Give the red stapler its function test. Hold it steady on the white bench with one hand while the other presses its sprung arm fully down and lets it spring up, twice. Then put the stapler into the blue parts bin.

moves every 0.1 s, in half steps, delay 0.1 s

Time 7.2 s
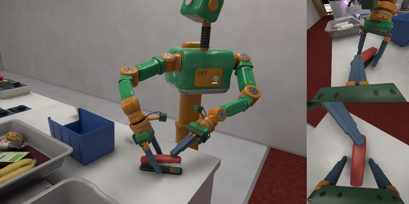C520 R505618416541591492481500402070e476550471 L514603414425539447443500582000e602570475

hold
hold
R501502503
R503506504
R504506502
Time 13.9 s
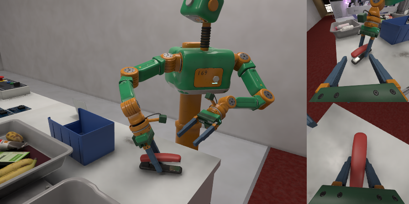C520 R505618416541591492480500402038e476551471 L529595427425539446442500581070e619575480

R455434524503518504500 L541486543
R440430531505524504500 L526490528
R432430534505528504500 L513496515
R428430534504528506500
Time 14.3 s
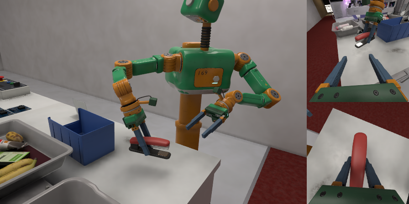C520 R494604421537592486465500406038e469545480 L537592435425539447442500582070e629576485

R426430533504528506500
R428430534505530504500
R428432534505530507500
R427436535505530507500
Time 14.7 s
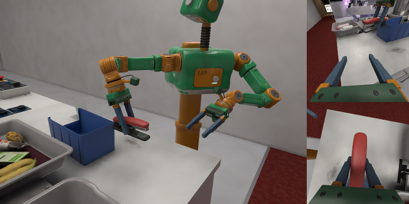C520 R477588428529594481444500417038e464541490 L537592435425539447442500582070e630576486

R422450537504530506500
R415466541504530506500
R412486544506530505500
R411502545506530505500
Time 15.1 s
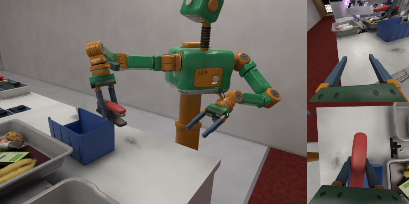C520 R459579436521595478427500432038e463540495 L537592435425539447442500582070e630576486

R412510548505528507500
R414512549505528507500
R415512545506528505500
R422510542505526504500
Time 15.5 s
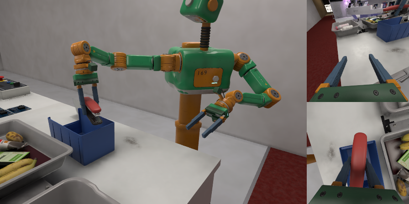C520 R439581446514597478414501449038e462539498 L537592435425539447442500582070e630576486

R441508533504518506500
R464506523504512506500
R485502513
hold
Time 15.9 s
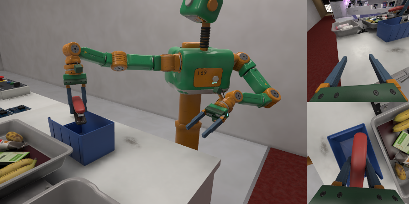C520 R428583452509597479408500460038e463538494 L537592435425539447442500582070e630576486

hold
hold
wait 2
R506498505 L502500501
R508498506
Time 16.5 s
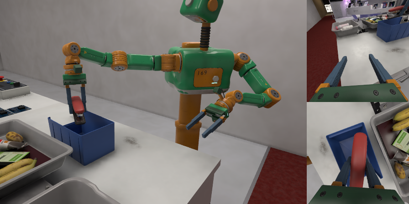C520 R427583452509597479408500460038e463538493 L537592435425539447442500582070e630576486

hold
hold
hold
R508512502
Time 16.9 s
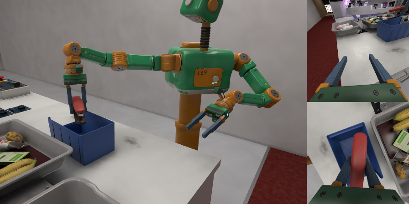C520 R428583452509597479408500460038e463538494 L537592435425539447442500582070e630576485

R511530501
R515550501
R520566501499498497500
R522574500
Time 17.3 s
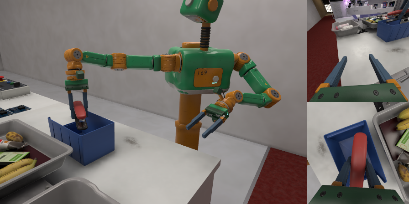C520 R429590452508598479408499460038e462540499 L537592435425539447442500582070e630576485

R521574499
R518568500
R513558500501500498500
R509546500
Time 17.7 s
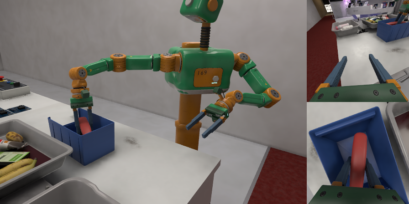C520 R432607451509597479409500459038e462541502 L537592435425539447442500582070e630576485

R506536501
R503528504
R502522505 L503498504
R502514505
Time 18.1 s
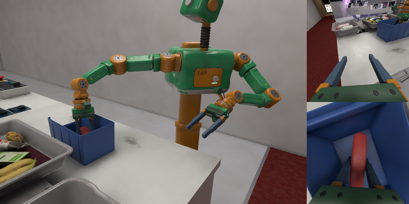C520 R433616450510597480409500458038e462543498 L537592435425539447442500582070e630576485

R502508505
R503504504
hold
hold
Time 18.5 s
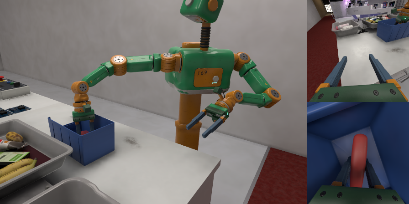C520 R433619451510597479409500458038e462544497 L537592435425539447442500582070e630576485

hold
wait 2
R501496503
hold
hold
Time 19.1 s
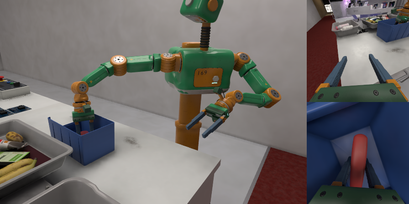C520 R433619451510597480409500458038e462544497 L537592435425539447442500582070e630576485

R504496502
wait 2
R503500504
R503504504
R503506504
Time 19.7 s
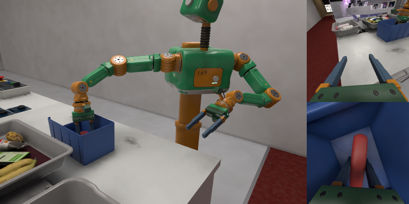C520 R433619451509597480409500458038e462544497 L537592435425539447442500582070e630576485

R504498502500500500500
hold
R503498504
hold
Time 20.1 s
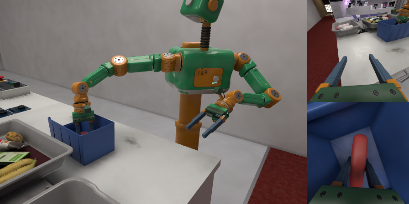C520 R433619450510597479409500458038e462544497 L537592435425539447442500582070e630576485

hold
hold
R503498504500500500517
hold
hold
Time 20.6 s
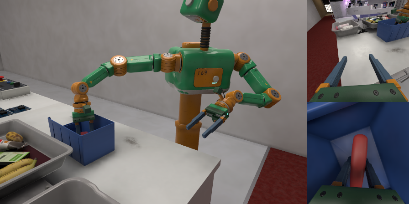C520 R433619450510597479409500458044e462544497 L537592435425539447442500582070e630576485

hold
hold
R504492502
R503482504
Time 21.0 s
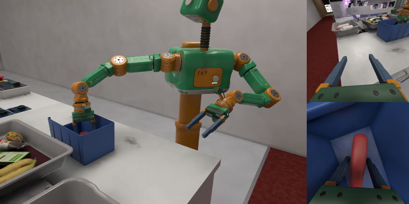C520 R433619451510597479409500458055e462544497 L537592435425539447442500582070e630576485

R502468505
R502452505
R501438507
R502430510500498500511
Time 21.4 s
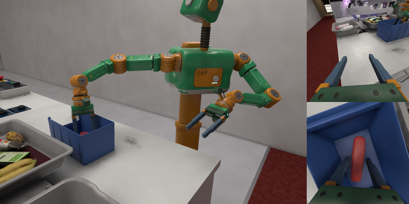C520 R432611451510597479409500459055e462542500 L537592435425539447442500582070e630576485

R498424513
R496418518499500502526
R496416518
R494418517
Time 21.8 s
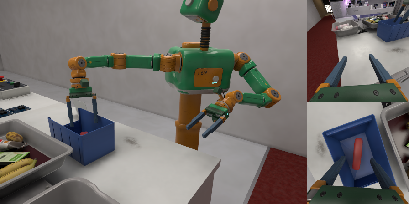C520 R431594454509597479409499459080e461540504 L537592435425539447442500582070e630576485

R497436514
R499458511502500501500
R501476507
hold
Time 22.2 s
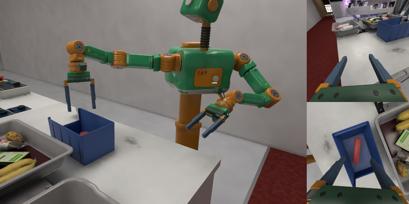C520 R430581456509597479409500459080e462538501 L537592435425539447442500582070e630576485

hold
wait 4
R503498504
hold
hold
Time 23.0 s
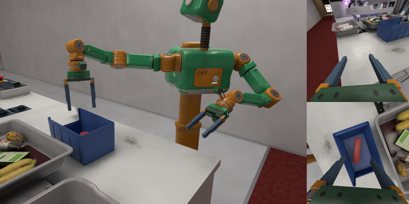C520 R430581456509597480409500459080e462538501 L537592435425539447442500582070e630576485

hold
hold
hold
hold
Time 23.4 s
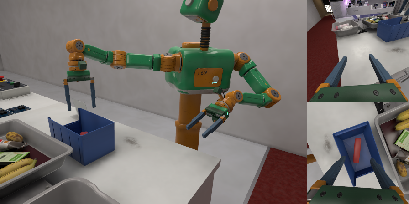C520 R430581456509597480409500459080e462538501 L537592435425539447442500582070e630576485

hold
hold
hold
hold
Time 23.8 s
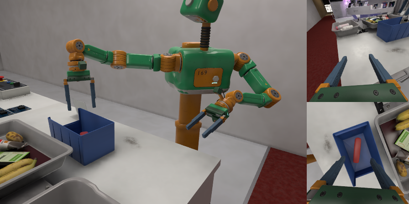C520 R430581456509597480409500459080e462538501 L537592435425539447442500582070e630576485

done
